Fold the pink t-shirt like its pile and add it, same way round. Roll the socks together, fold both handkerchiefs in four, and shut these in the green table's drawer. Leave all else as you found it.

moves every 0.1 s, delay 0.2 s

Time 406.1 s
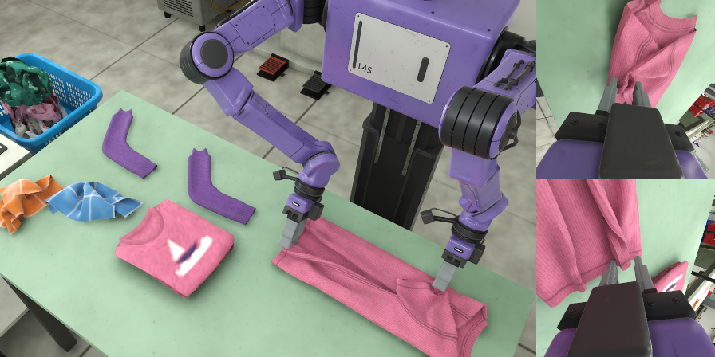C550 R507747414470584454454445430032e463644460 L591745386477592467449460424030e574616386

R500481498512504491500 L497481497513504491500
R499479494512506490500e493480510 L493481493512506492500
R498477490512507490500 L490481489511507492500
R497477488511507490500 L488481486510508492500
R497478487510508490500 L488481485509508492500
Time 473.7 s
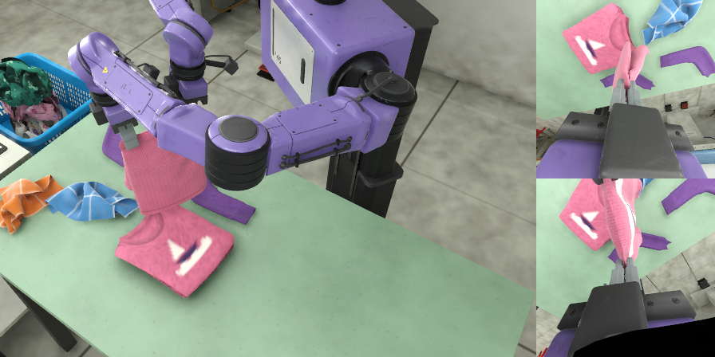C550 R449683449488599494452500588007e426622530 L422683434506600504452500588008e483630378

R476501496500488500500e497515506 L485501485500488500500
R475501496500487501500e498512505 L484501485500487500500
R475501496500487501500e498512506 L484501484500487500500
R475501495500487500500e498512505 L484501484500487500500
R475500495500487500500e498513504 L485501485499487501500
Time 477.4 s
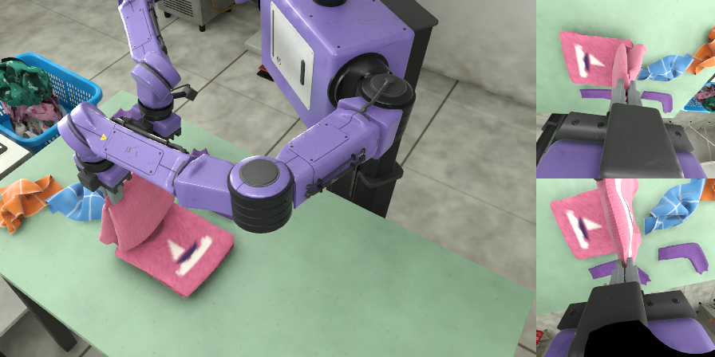C550 R435699436482598496418488555007e424638519 L417699409493599512417488555008e495639362

R525520484503499504500 L526521484503500504500
R525521484502500504500e509507467 L526522483503500504500
R525522484502500504500e510509468 L525523484503500504500
R525524485502500504500e511510468 L524523485503500504500
R523523486502500504500e513510470 L522523486503500503500e520510491
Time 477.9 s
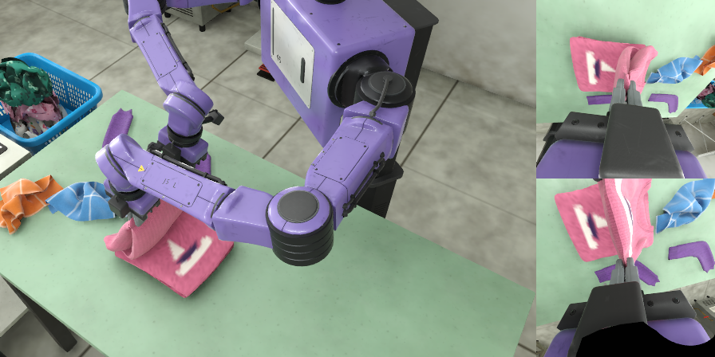C550 R447708428476597500419480554007e427640504 L429708401487598517419480554008e509643351

R521523487502500503500 L521523487503500503500e528512489
R519523488502499503500 L519524487502500503500e526512491
R518525489502499503500 L519525488502500503500
R517524489501499503500 L517524489502500503500
R516524490501500503500 L516524490502499503500
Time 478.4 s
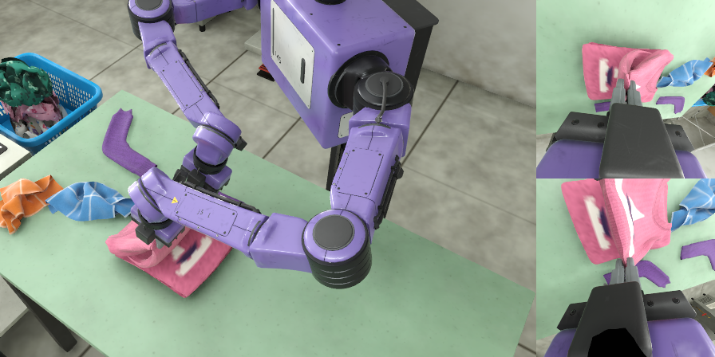C550 R456719422470595503420473553007e433645491 L438719395482596521420474554008e521649346

R514523491501500502500 L515523491502500503500
R513522492501500502500e515514482 L513522492
R512521493501500502500e514515485 L511520492501500502500
R511520493501500502500e513513487 L510520493501500502500
R510519494501500502500e513512488 L510519494501500502500
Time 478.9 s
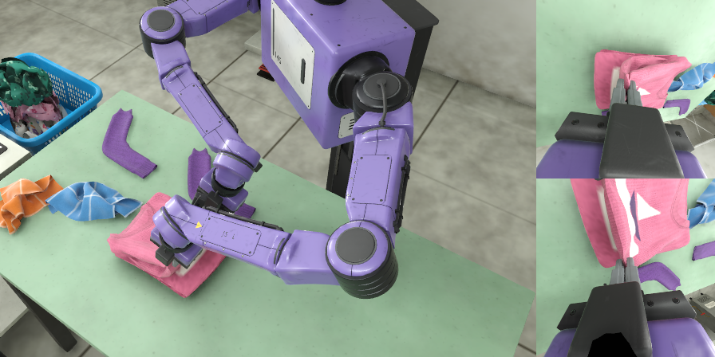C550 R462729418467594506421469553007e440651483 L445729391479595523421469553008e529652345

R509517495e512511489 L510518495501500502500
R507514496501500502500e510510492 L507515495501499502500
R506512497 L506512497
L503507498501500501500
R501503499
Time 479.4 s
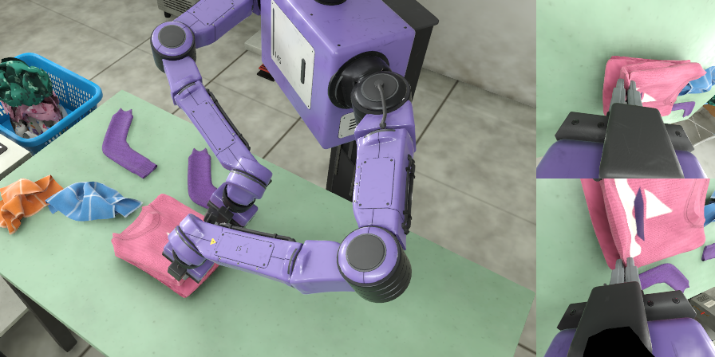C550 R466737416464593508422466552007e445656478 L448737389476594524421466552008e533654344

hold
hold
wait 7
R501502500 L501502500
R503503499 L502503499
R504505498 L504505498
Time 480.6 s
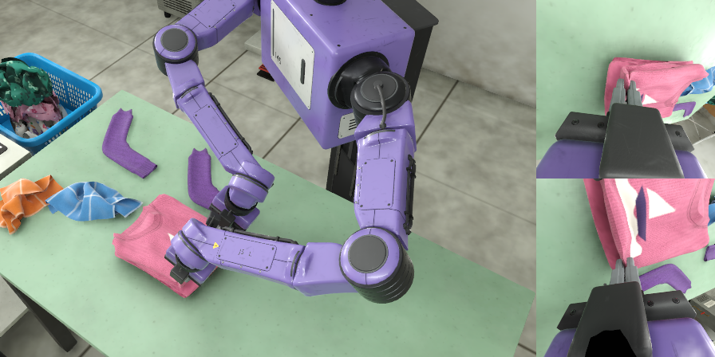C550 R467738415464593507422466552007e445656478 L449738388476594525422466552008e534655344

R505506498 L504506498
R504506498 L504506498
R504505499 L503505498
R502503499 L502504499
R501502500
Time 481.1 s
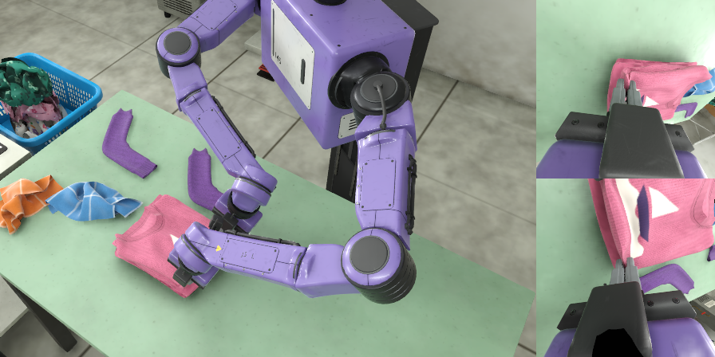C550 R468740414464593507422466552007e447658476 L450740388476594525422466552008e535655344

L500501500
hold
hold
R501500499500500500504 L501500499500500500505
R503500498500500500514 L503500498500500500513
R504499497 L504499497
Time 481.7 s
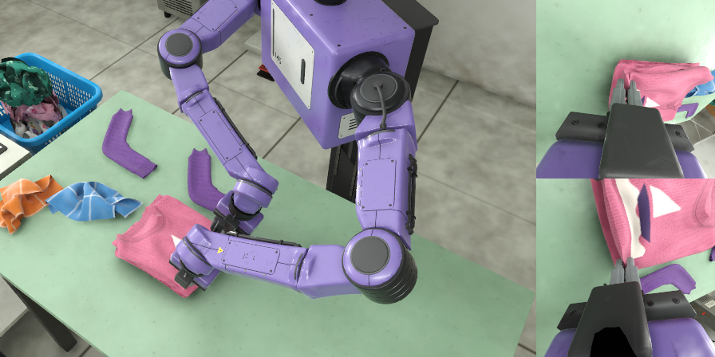C550 R469741414464593507422466552007e448658476 L451741387476594525422466552008e535655344

R505498497500500500510 L505498497500500500510
R506498497 L506498497
R506498496500500500506 L506498497500500500506
R506498496 L506498496
R507497496 L506497496
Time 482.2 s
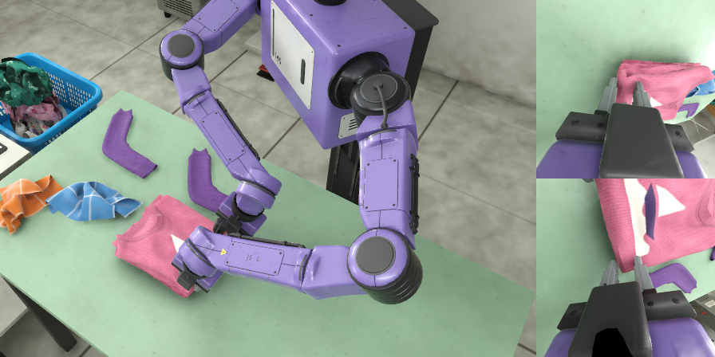C550 R471740413464593508422466552037e449658475 L453740386476594525422466552037e538654344

R507496496499500499500 L507496495499500499500
R507496495498500498503e500502501 L507496496498500498500
R507495495498500496500 L507495496498500497500
R507494496498500496500 L507494496498500496503
R506492496497500496500 L507492496497500495500
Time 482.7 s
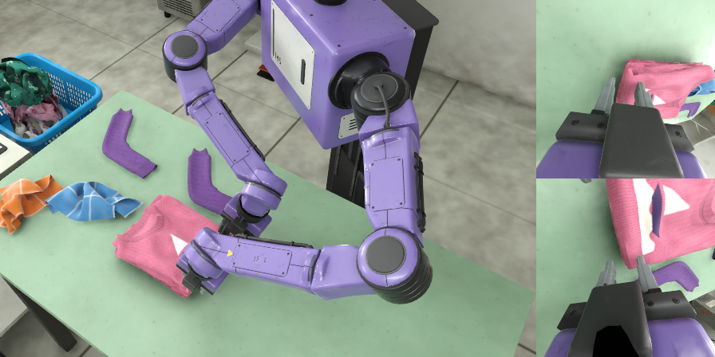C550 R474739411465594506421467553040e451658474 L456739384477594524421467553037e540653343

R506490497497500495500 L506490496496500495500
R505485497496500494500 L506485497496500494500
R505480497495500493500e488495510 L505480497496500493500e497496500
R504476497494500492500e485494513 L504476497495500492500
R505475497495500491500e487494511 L504475498494500491500
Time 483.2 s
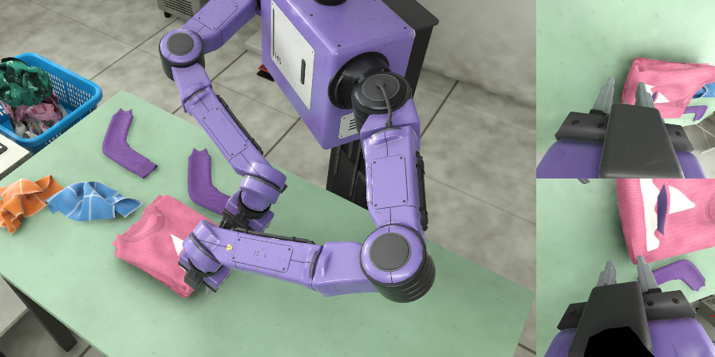C550 R476734409473596502419476554040e447656476 L459734382484597519419476554040e540650343

R503476498495500492500e487493511 L503476499495500492500
R502479499496500494500e490495509 L502479499496500493500
R501486499497500496500 L501486499497500495500
hold
hold
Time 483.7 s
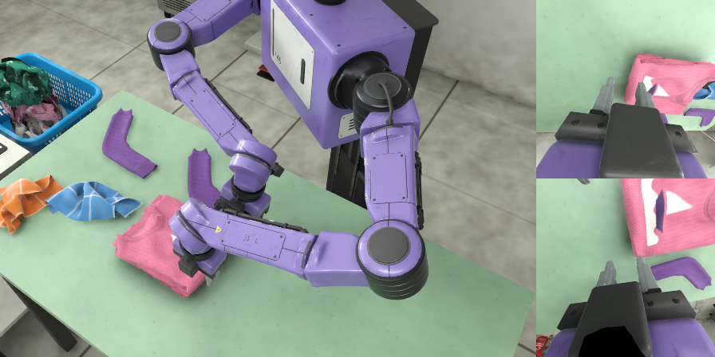C550 R478724408484599494417490555040e442653481 L460724381495599512417490555040e537648343

hold
hold
B500500503
B500500509
L501500500 B499500516
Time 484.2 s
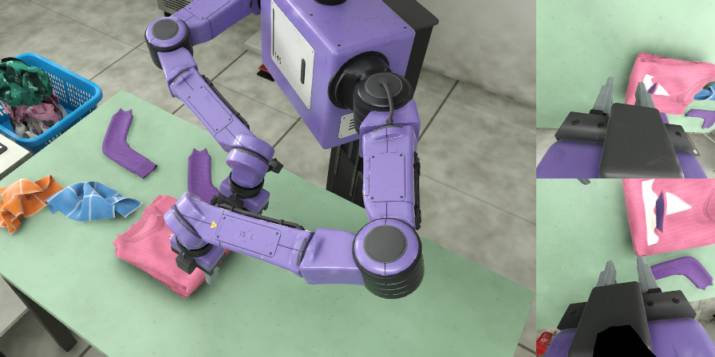C550 R478723408485599493417491555040e442653481 L460723381497599511417492555040e537648343

R501500500 B499500522
L502500499 B499500528
B499500534
B498500540
B498500546
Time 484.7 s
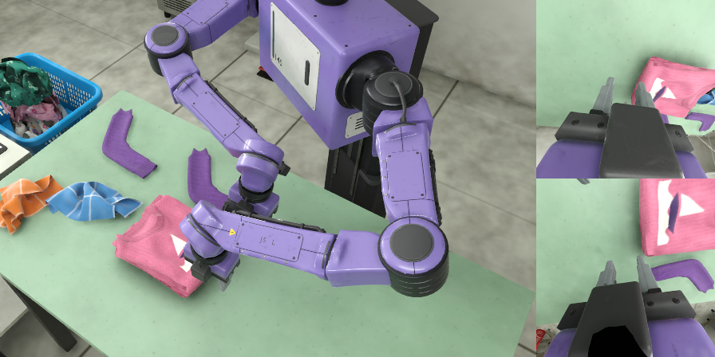C550 R485723403486599492413491548040e442653473 L470723375496599510412492548040e549648344

R501500500 B498500551
B498500556
L501500500 B498500561
B498500566
R501499500500499500500 B498500570
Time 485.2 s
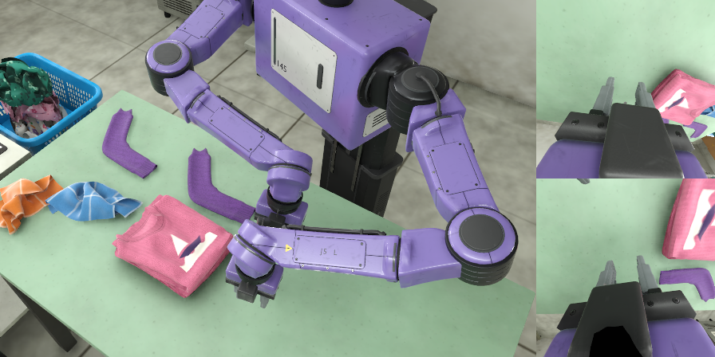C550 R502723395488599489405491530040e446653455 L492723364494599509405492530040e576648349

B497500573
B497500577
B497500580
L501499500 B497500582
B497500584
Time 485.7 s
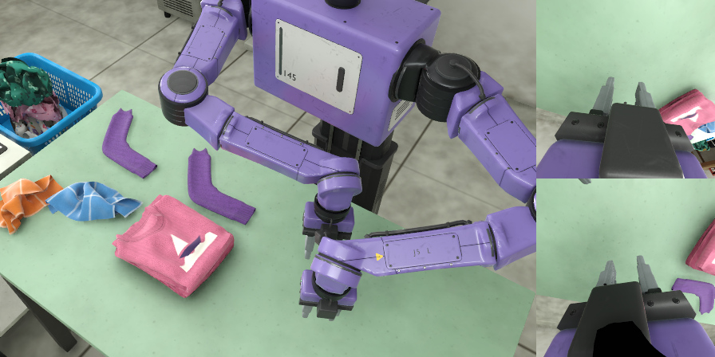C550 R527723390491599486400491503040e457653433 L526723357492599507400492503040e611648366

B497500586
B497500588
B497500588
B497500588
B496500588
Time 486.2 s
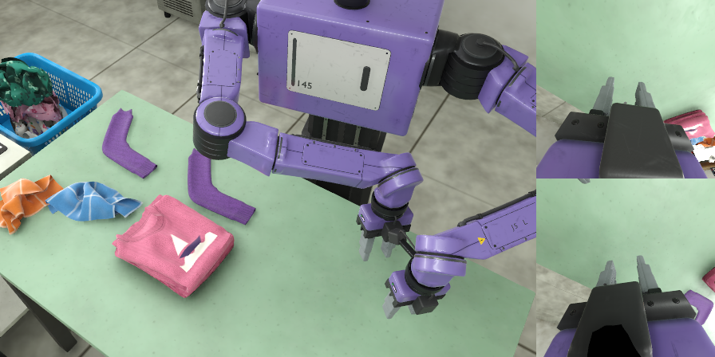C550 R557723392496599484405491471040e477653411 L566723361490599505404492472040e644647395

B496500588
B497500587
B497500585
B497500582
L499500500 B497500579
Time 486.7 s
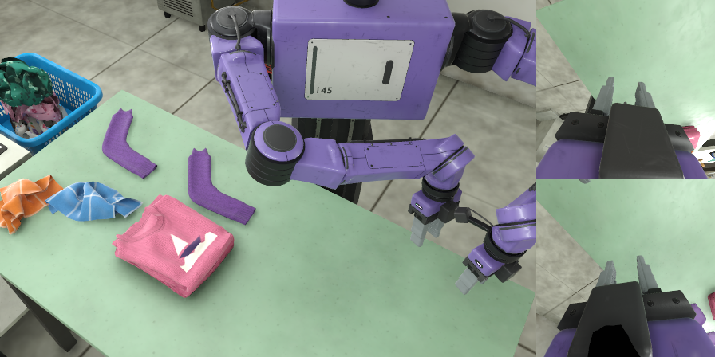C550 R584723404501599484418491443040e503653397 L603723377489599501418491443040e666647435

B497500577
B497500573
B497500569
B498500565
B498500561
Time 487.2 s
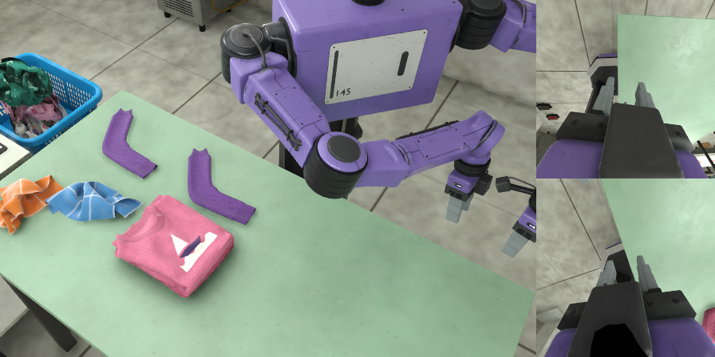C550 R604723420505599485437491423040e527653391 L629723400489599498437491423040e675647472

B498500556
L499500499 B498500550
R499500500 B498500545
R499500499 B498500539
B498500533
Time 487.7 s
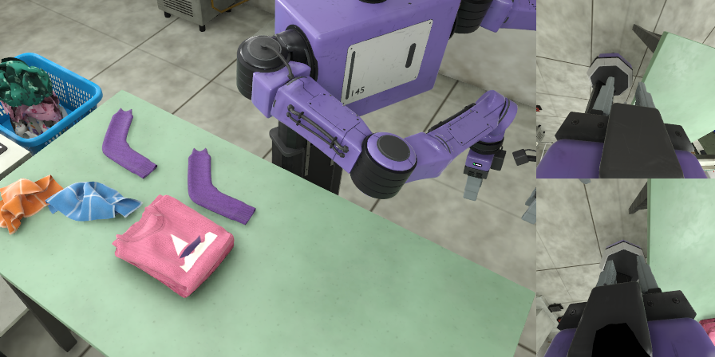C550 R615723436508599486454491412040e546653392 L644723420490599496453491412040e674647500

B499500527
B499500521
R500500499500501500500 B500500514
L499500499 B500500508
R499500499 B498500503
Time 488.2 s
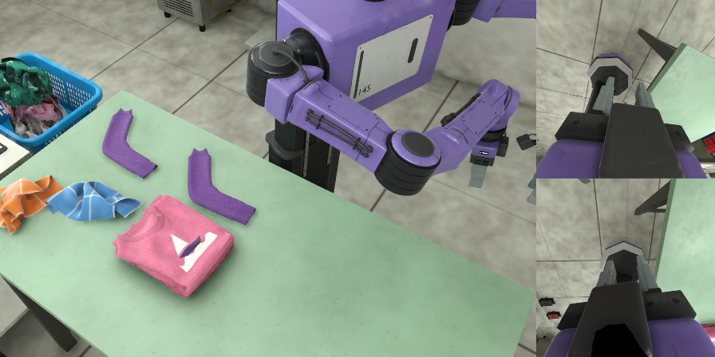C550 R619723443509599487462491408040e554653393 L649723431490599495462491408040e672647513

B491500500
B480500499
B469500500
B459500500
B450500500
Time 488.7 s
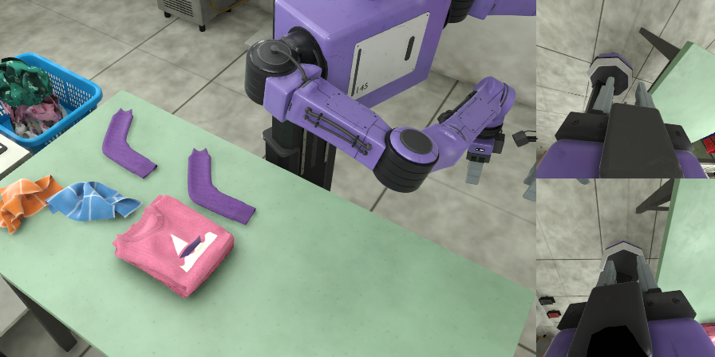C550 R616723448509599487462492408040e550653399 L645723436490599495462492408040e667648520

B443500500
B437500501
B433500501
B431500500
B431500500
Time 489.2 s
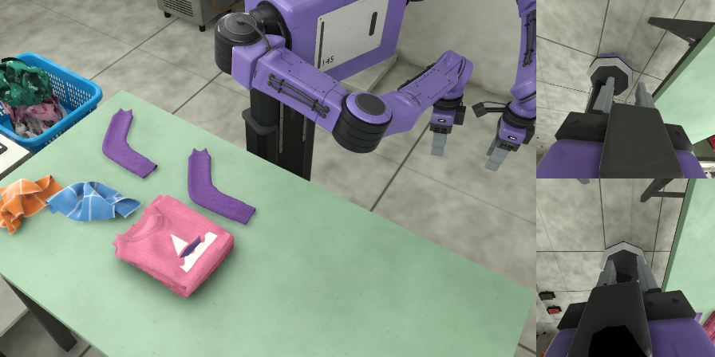C550 R598723474509599487462491408040e533653425 L628723462490599495462492408040e650647545

B432500500
B436500500
B442500500
B449500501
B457500501
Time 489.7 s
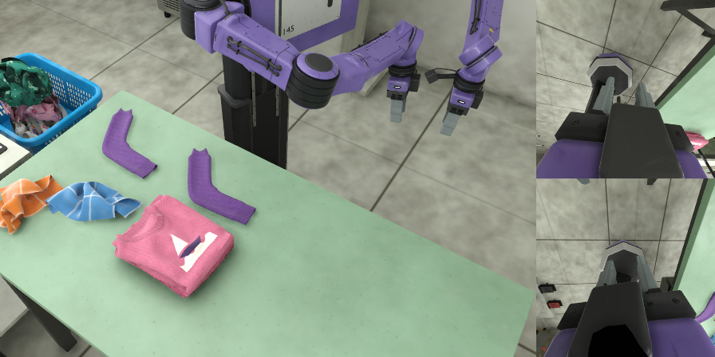C550 R578723503510599486462491408040e514653453 L608723491490599495462491408040e631647573

B467500500
B478500500
B489500500
B497500497
B500500490
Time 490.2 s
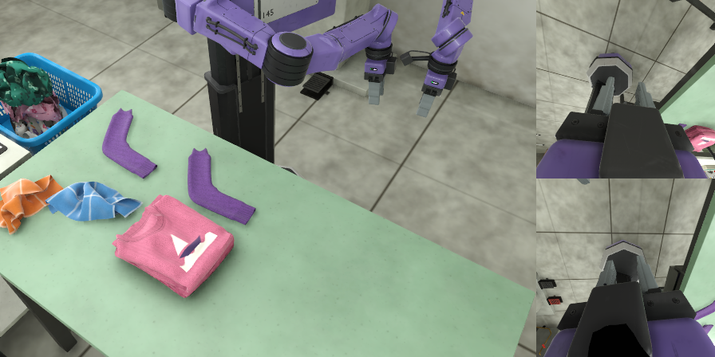C550 R569723517510599486462491408040e505653466 L599723504491599495462491408040e622647587

B501500481
B500500472
L498499499 B500500464
B499500456
B499500449
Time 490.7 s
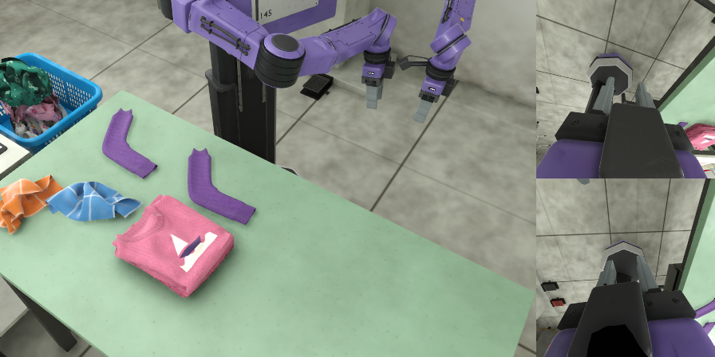C550 R566723510508599486455491411040e498653465 L595723496490599496455491411040e623648576

B499500442
R499500499 B499500435
B499500430
B499500426
B499500422
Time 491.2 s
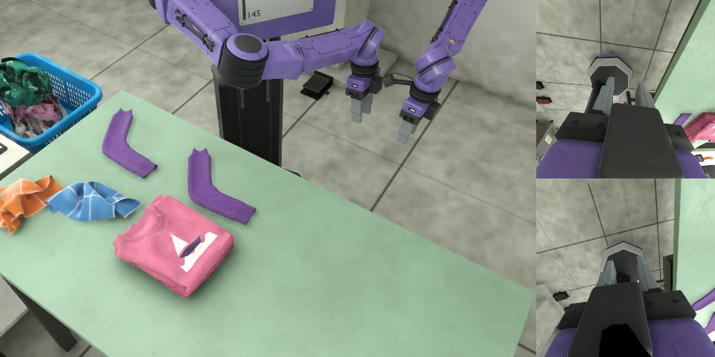C550 R553723495505599485437491423040e477653466 L578723474489599498437492423040e624648547

L499500500 B499500418
B499500416
B499500415
L499499500 B499500415
B499500415
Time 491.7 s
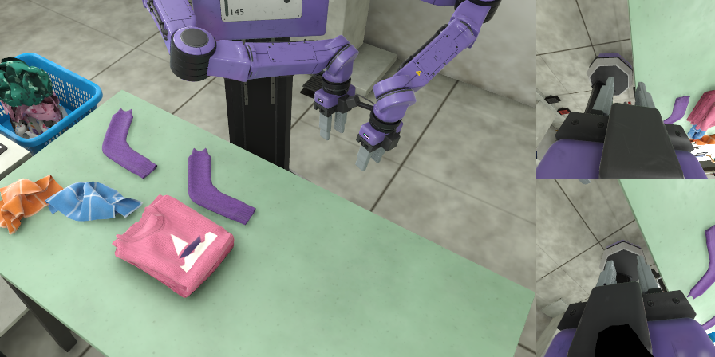C550 R531723479500599484417491445040e450653474 L549723452489599501417492445040e614648508

B499500417
L500500500 B499500420
B499500423
B499500427
B499500432
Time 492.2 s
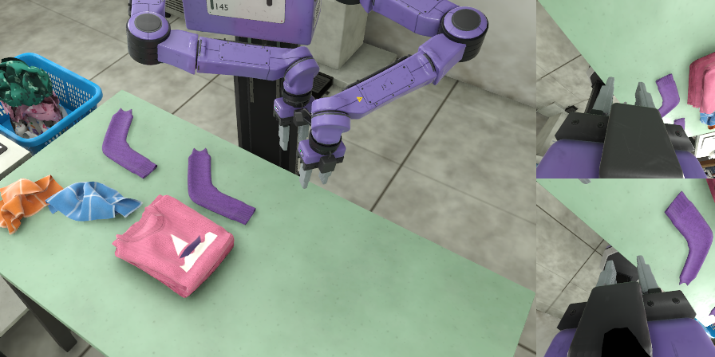C550 R505723471496599484404491472040e426653490 L514723439490599505404492472040e593648474

B499500439
B499500445
L501500501 B499500452
B499500460
L501500500 B500500469
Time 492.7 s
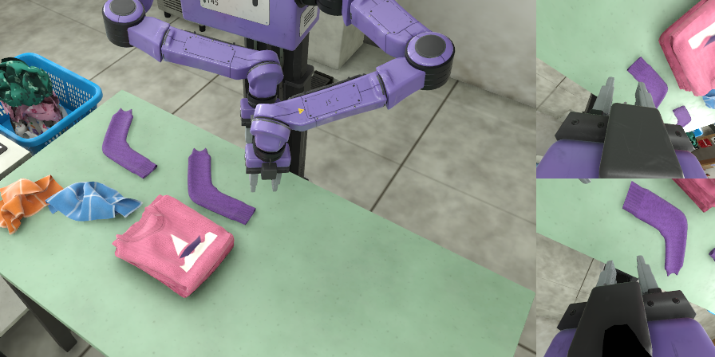C550 R485723470492599486401491494040e412653506 L487723437491599507401492493040e572648453

R501500500 B500500477
L501500499 B500500485
L502500500
hold
hold
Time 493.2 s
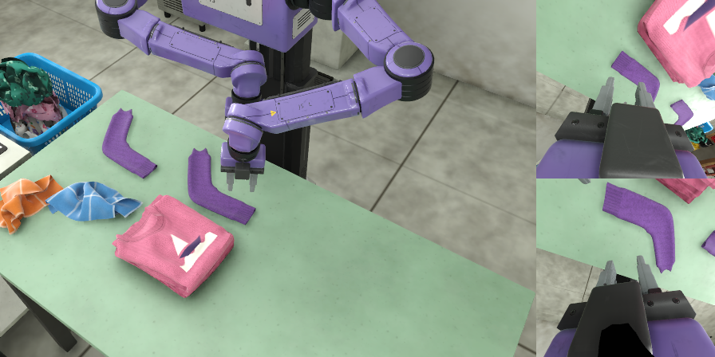C550 R479723470491599486400491501040e408653512 L478723438492599507400492501040e563647448

R501499500
hold
hold
hold
R496501503500504499500 L500502501500502500500
R492503505501508499500 L499505502499505499500
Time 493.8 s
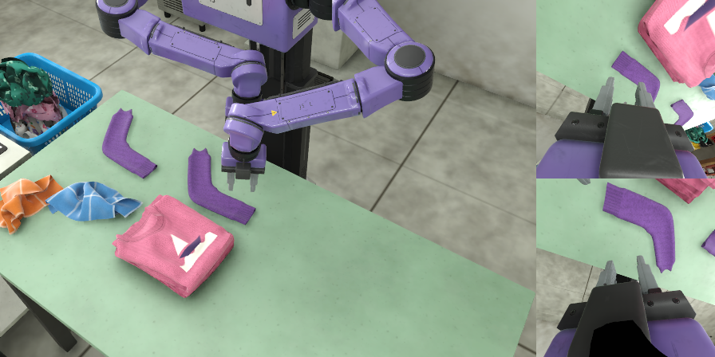C550 R479723470491599486400491501040e409653512 L479723438492599507400492501040e564647448

R488505507501512498500 L499508502499507499500
R487505508502514498497 L498509503498508499497
R485506509502516497500e486502505 L499509503498509499500
R484507509502518497500e485504506 L498510504498510499500
R483508510502519497500 L498511504498510499500
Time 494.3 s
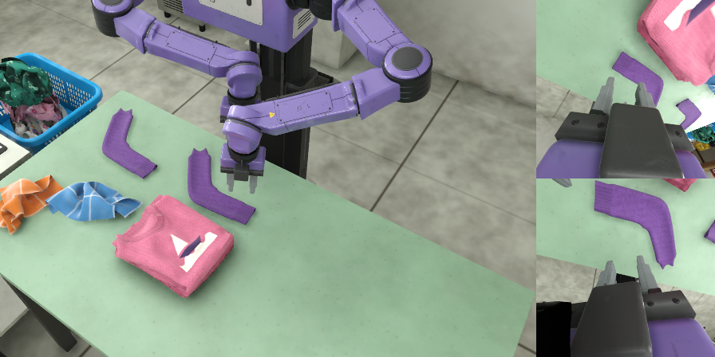C550 R475724473492599489401494516037e404652513 L479726439493600506401493509037e562648447

R482508511502520497500 L498512503498510499500
R481509511502521497500 L499512503498511498500
R481509511502522497500e482503509 L499513504498511498500
R481510511502522497500 L499513504498511498497
R481510511502522497497 L498513503498510499500
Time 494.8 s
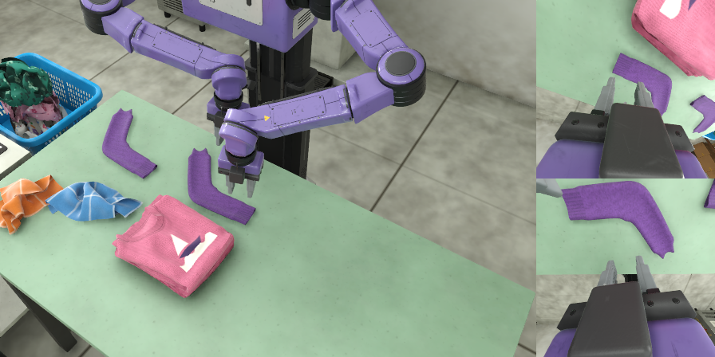C550 R467728477494600494411498545037e396653516 L478731440497600504404496526037e559650446

R481510511502522497500 L498513503498509499500
R482510511502521497500e483503511 L499513503498509499500
R483510510502521497500e483505512 L500513503498508499500
R484511509502520498500e486507511 L499512503498507499500
R485511508501518498500 L499511502499505499500
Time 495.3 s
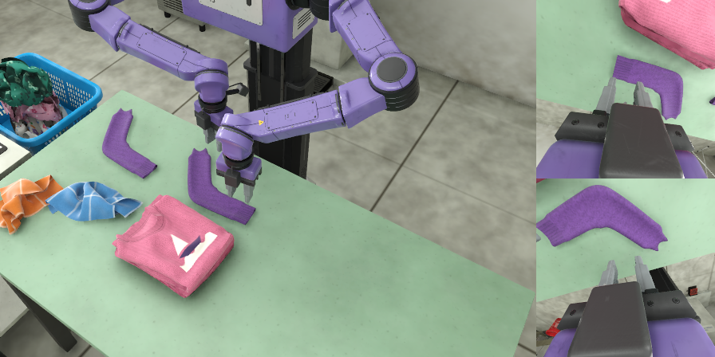C550 R459733482498600498431500573034e388654521 L477737442499600502409499540034e556653445

R487511507501516499500 L499511501499504500500
R489510506500515499500 L500511501500503500500
R490510506500514500500 L500510501
R491510505500513500500 L500509500
R491510504500513500500 L500508500e499506501
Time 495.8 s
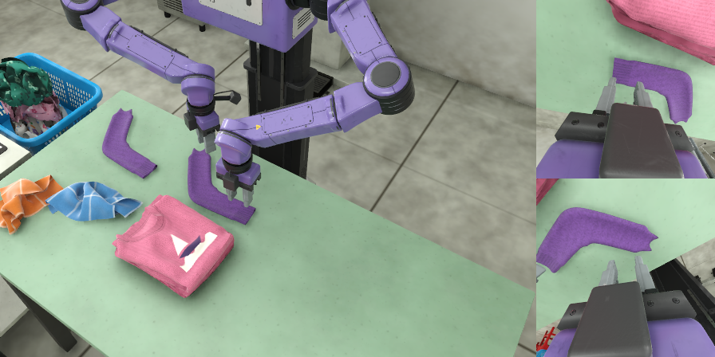C550 R453738486500600500453500588034e383656525 L477742442500600500412500547034e554655445

R492511504500514500500e495506506 L500508500e500507501
R492511503500514500500e495507506 L500508500
R493512504500513500500e496508506 L500508500
R493512503500513500500 L500508500
R493512503500512500500 L500508500
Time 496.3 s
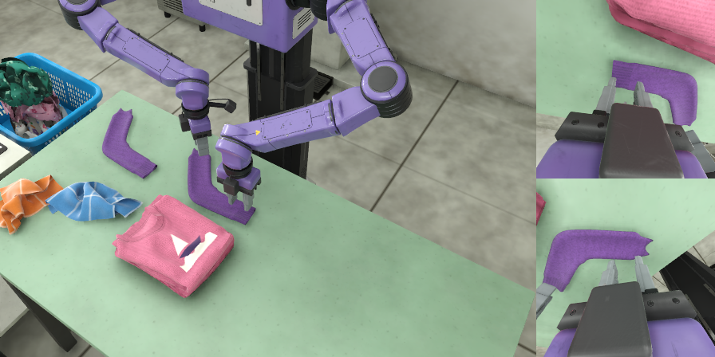C550 R449742487500600500473500596034e381658528 L477746442500600500412500547034e554657445

R494511502500510500500 L500507500
R495510502500508500500 L500507500
R497509501500506500500 L500506500
R499509501 L500506501
R500508500 L500505501
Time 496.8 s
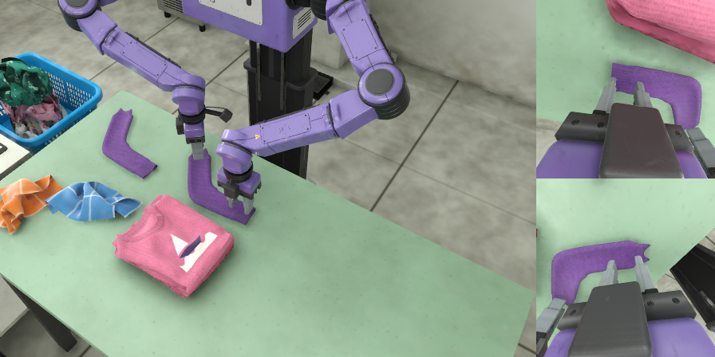C550 R446747488500600500489500599034e380660529 L477750442500600500412500547034e553658445

R500507500 L500505501
R499507500 L500505500
R499507500 L500505500
R500507500 L500505500
R501506500e501507502 L500504500
